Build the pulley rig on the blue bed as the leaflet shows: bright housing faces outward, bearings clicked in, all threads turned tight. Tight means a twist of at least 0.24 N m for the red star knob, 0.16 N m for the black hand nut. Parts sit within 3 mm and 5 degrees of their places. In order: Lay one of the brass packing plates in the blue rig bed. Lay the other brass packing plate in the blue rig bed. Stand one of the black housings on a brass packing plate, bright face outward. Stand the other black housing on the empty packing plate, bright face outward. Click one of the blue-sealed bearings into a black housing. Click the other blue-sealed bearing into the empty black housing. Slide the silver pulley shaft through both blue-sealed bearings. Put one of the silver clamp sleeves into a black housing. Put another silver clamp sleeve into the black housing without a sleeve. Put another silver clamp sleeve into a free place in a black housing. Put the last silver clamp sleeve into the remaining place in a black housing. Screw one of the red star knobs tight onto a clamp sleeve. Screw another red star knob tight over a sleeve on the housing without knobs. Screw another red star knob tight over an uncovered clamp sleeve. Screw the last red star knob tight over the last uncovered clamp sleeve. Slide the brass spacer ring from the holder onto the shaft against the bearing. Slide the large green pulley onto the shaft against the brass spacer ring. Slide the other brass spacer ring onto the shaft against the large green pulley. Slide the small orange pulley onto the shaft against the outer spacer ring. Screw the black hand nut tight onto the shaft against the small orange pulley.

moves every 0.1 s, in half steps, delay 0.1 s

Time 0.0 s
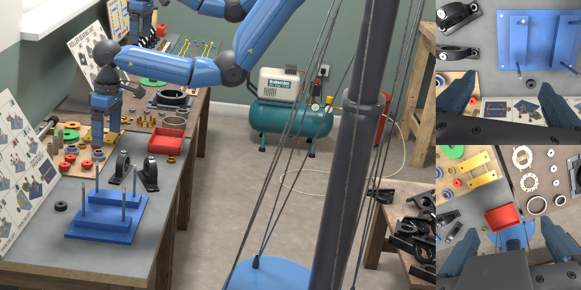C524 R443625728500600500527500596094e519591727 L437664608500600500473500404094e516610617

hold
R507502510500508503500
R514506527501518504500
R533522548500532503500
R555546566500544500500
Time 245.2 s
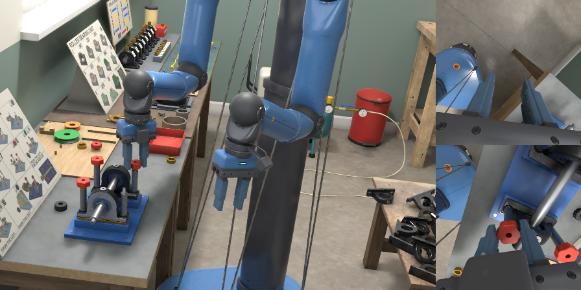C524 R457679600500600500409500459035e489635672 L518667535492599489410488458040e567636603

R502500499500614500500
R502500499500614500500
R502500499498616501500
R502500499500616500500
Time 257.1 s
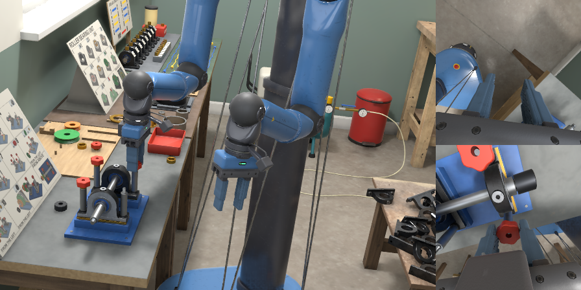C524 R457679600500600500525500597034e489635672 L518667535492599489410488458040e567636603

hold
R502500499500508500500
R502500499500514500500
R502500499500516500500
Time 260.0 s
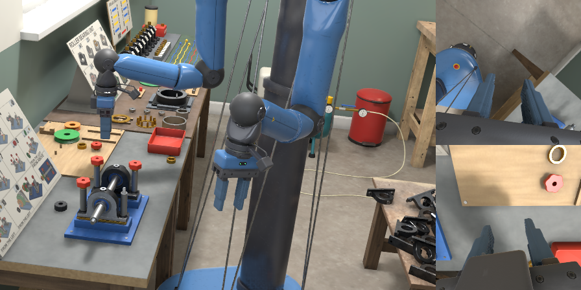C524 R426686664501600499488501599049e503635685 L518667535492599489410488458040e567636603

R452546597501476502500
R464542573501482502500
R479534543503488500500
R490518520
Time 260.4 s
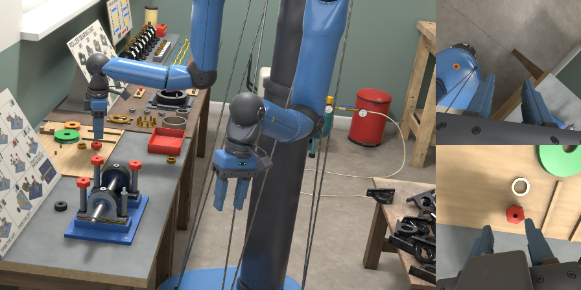C524 R417695682500600499473501596049e497636683 L518667535492599489410488458040e567636603

hold
hold
R500500500
hold
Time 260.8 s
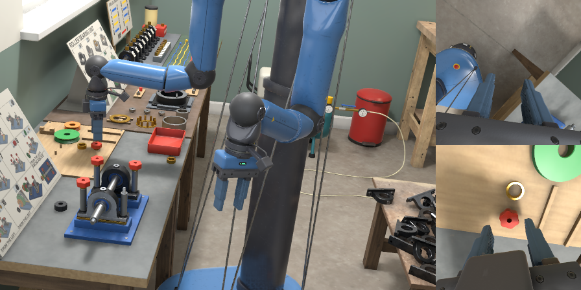C524 R416697684500600500472500596049e496636683 L518667535492599489410488458040e567636603

hold
R498500501
hold
hold
R500500500
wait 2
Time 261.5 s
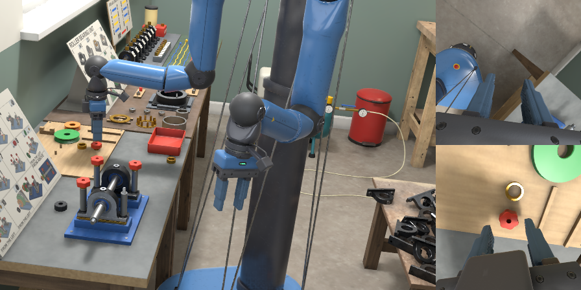C524 R416697684500600500472500596049e495636683 L518667535492599489410488458040e567636603

R498510501
R498522501
R498534501
R500540500
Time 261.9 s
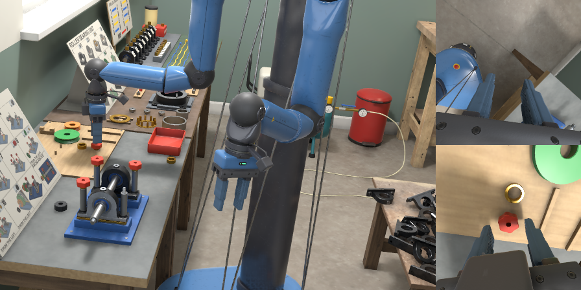C524 R415701684500600500472500596049e495636683 L518667535492599489410488458040e567636603

R500532500
R500518500
hold
hold
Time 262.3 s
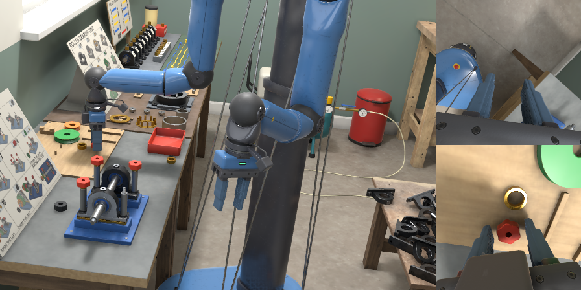C524 R415707684500600500472500596049e494636683 L518667535492599489410488458040e567636603

R500500500500500500460
R500500500500500500460
R500500500500500500460
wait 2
R500498500500500500464
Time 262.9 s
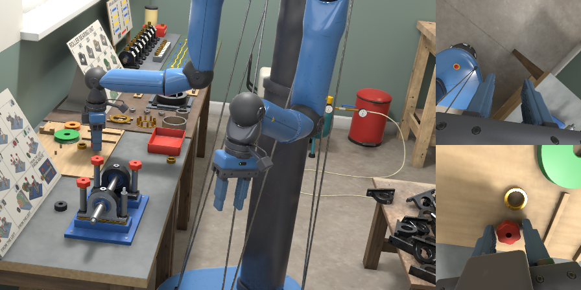C524 R415707684500600500472500596036e494636683 L518667535492599489410488458040e567636603

hold
hold
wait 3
R502482499500492500500
R503464490500478500500
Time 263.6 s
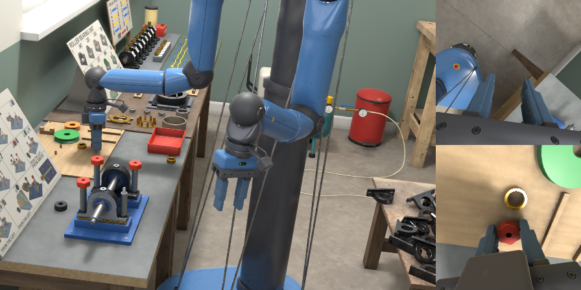C524 R415707684500600500472500596035e494636683 L518667535492599489410488458040e567636603

R512446466500448500500
R522432439500422500500
R530434416500408500500
R534446404499402498500
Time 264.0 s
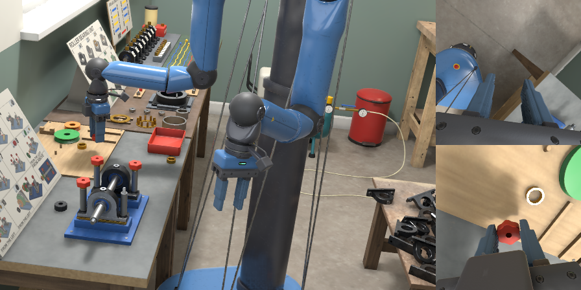C524 R418695677500600501439499579035e498636683 L518667535492599489410488458040e567636603

R536454397499402498500
R538458393499402498500
R537462391499402498500
R537466391499400498500
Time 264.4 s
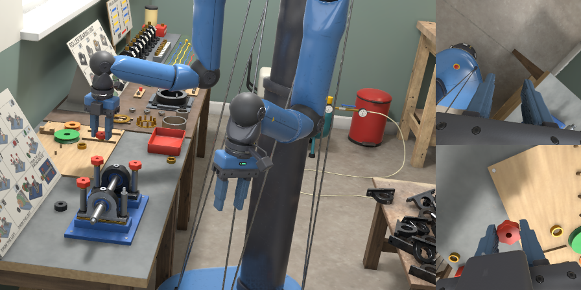C524 R425684654499600501401499516035e499636685 L518667535492599489410488458040e567636603

R537466391499400498500
R538466389499402498500
R538470389499402498500
R538472389499402498500
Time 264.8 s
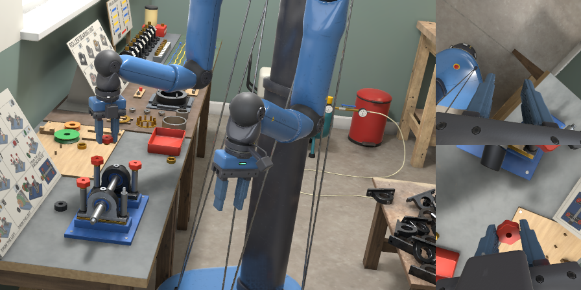C524 R433676630499600501417500444035e492636681 L518667535492599489410488458040e567636603

R538470389499402498500
R538472389499400498500
R538474389499400498500
R539476387499402498500
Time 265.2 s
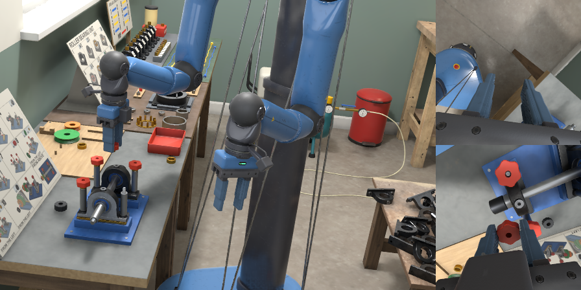C524 R442670606500600501479500402035e485634669 L518667535492599489410488458040e567636603

R538480386499402498500
R538488389497402500500
R535508395497404500500
R530528412500412500500
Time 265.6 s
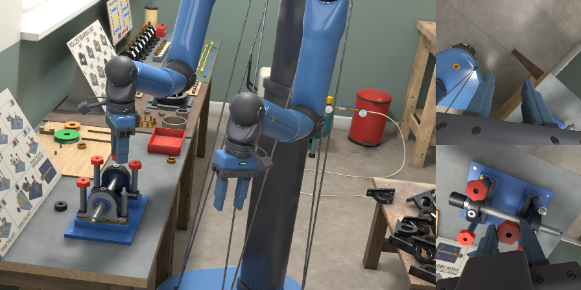C524 R450666581500600500552500415035e481629651 L518667535492599489410488458040e567636603

R518534447500442500500
R507530480497472500500
R500518497497490500500
R498506501
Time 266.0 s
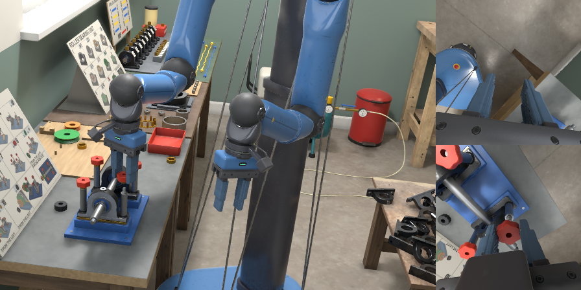C524 R455672568500600500585500447035e480625643 L518667535492599489410488458040e567636603

R498502501500500500500
R500500500
hold
hold
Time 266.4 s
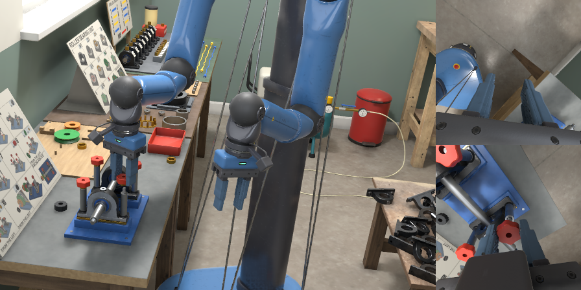C524 R454673568500600500585500448035e480625643 L518667535492599489410488458040e567636603

hold
R503498500
hold
hold
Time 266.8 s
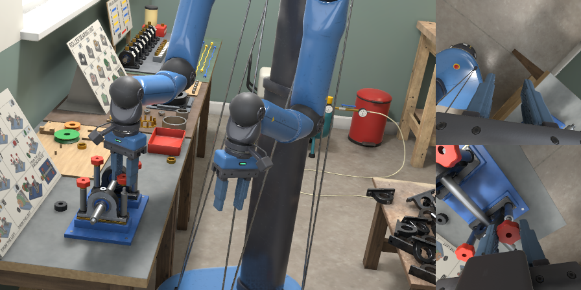C524 R455673568500600500585500448035e480625643 L518667535492599489410488458040e567636603

hold
R500502500
R501506502
R501510502
R501510502
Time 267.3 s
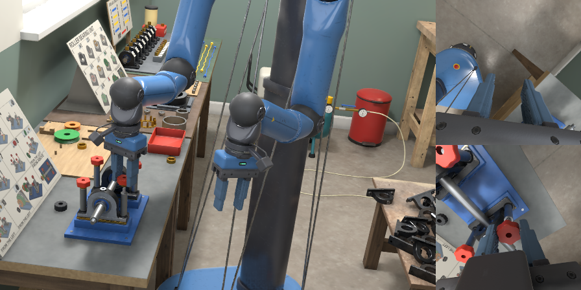C524 R455674568500600500585500448035e480626643 L518667535492599489410488458040e567636603

R500510500
R500510500
R500510500
R500510500
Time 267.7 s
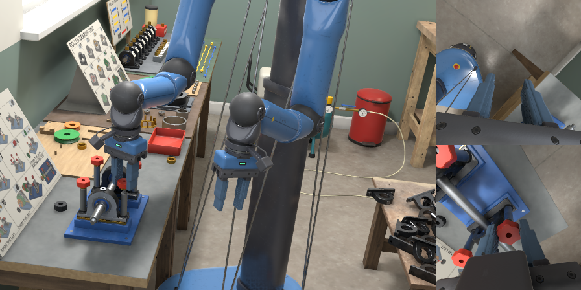C524 R455677568500600500585500448035e481626643 L518667535492599489410488458040e567636603

R500508500
R500504500
R500502500
hold
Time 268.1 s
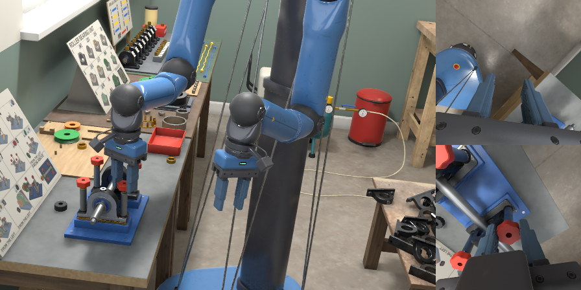C524 R455678568500600500585500448035e481626643 L518667535492599489410488458040e567636603

hold
R500502500500548500505
R502502499500596500500
R502502499500612500500
R502502499500614500500
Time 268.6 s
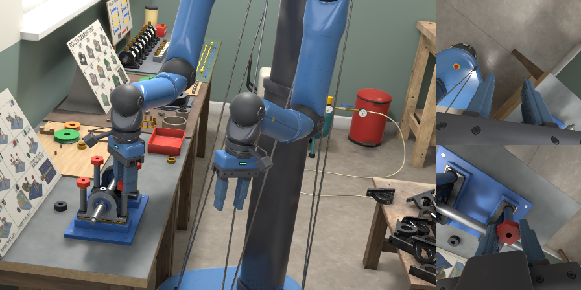C524 R455678568500600500553500415035e481626643 L518667535492599489410488458040e567636603

R502502499500614500500
R502502499500614500500
R502502499500616500500
R502502499500616500500
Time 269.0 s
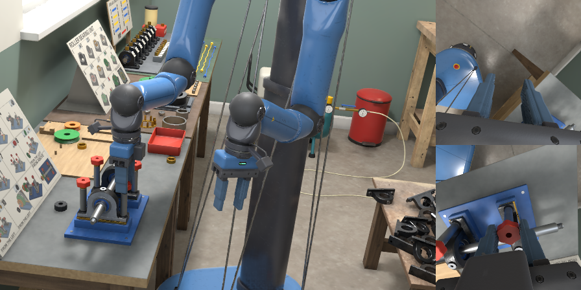C524 R455678568500600500470500405035e481626643 L518667535492599489410488458040e567636603

R502502499500614500500
R502502499500614500500
R502502499500614500500
R502502499500614500500
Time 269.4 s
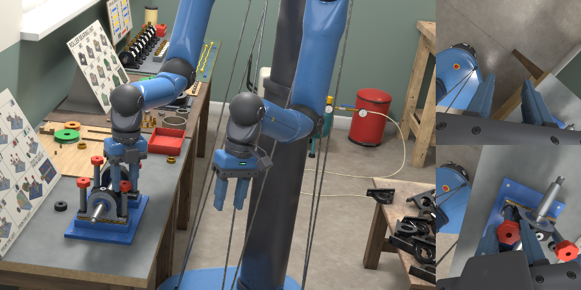C524 R455678568500600500408500461035e481626643 L518667535492599489410488458040e567636603

R502502499500614500500
R502502499500616500500
R502502499500616500500
R502502499500614500500
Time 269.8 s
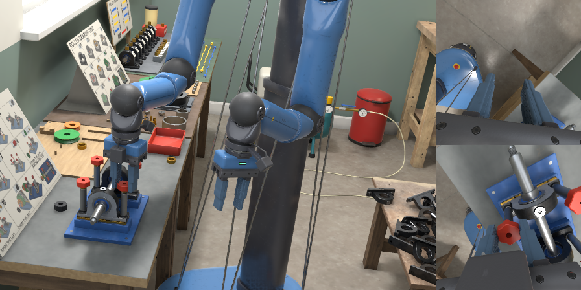C524 R455678568500600500411500545035e481626643 L518667535492599489410488458040e567636603

R502502499500614500500
R502502499500616500500
R502502499500614500500
R502502499500614500500
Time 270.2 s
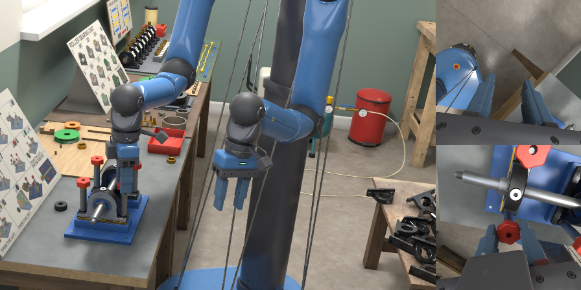C524 R455678568500600500477500597035e481626643 L518667535492599489410488458040e567636603

R502502499500614500500
R502502499500614500500
R502502499500616500500
R502502499499616498500
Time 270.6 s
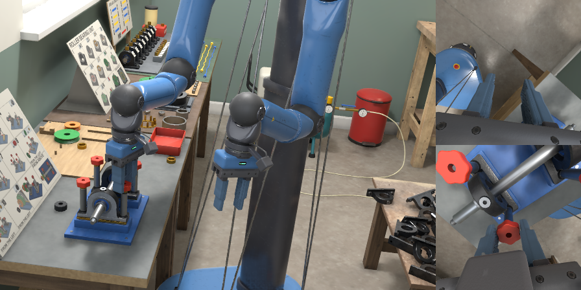C524 R455678568499600500559500581035e481626643 L518667535492599489410488458040e567636603

R502502499499614498500
R502502499500608500510
R502502499500580500509
R502502499500540500500
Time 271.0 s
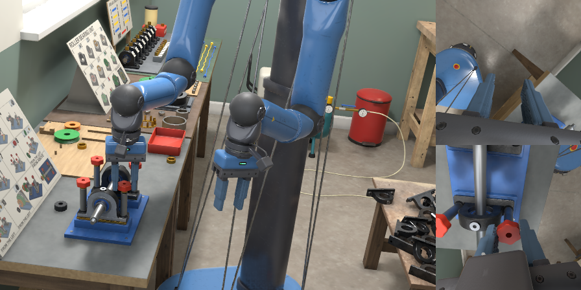C524 R455678568500600500599500513036e481626643 L518667535492599489410488458040e567636603

R500502500500474500500
R500498500500416500500
R500498500500392500500
R500498500499388498500
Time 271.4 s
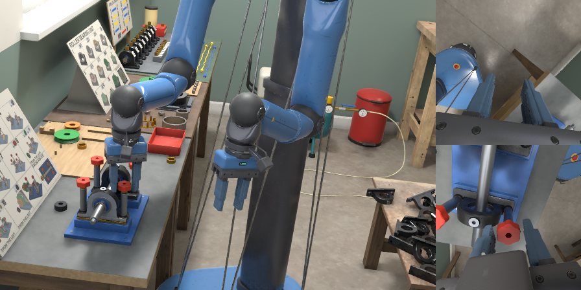C524 R455679568500600500590500543044e481626643 L518667535492599489410488458040e567636603

R500500500499386498500
R500500500500386500500
R500500500500386500500
R500500500500388500500
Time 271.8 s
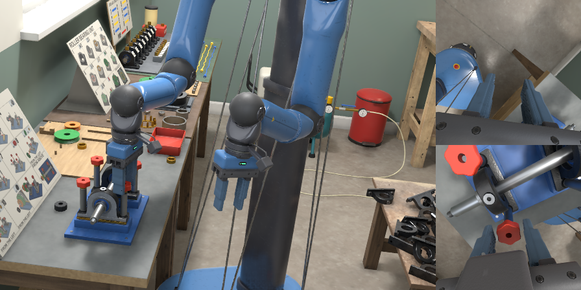C524 R455679568500600500525500597044e481626644 L518667535492599489410488458040e567636603

R500500500500388500500
R502498499500386500500
R502498499500386500500
R500500500500388500500
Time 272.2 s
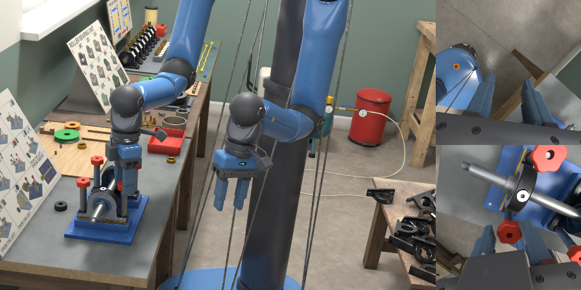C524 R455678568500600500442500582044e481626643 L518667535492599489410488458040e567636603

R500500500500388500500
R500500500500388500500
R501500502500386500500
R501500502500386500500
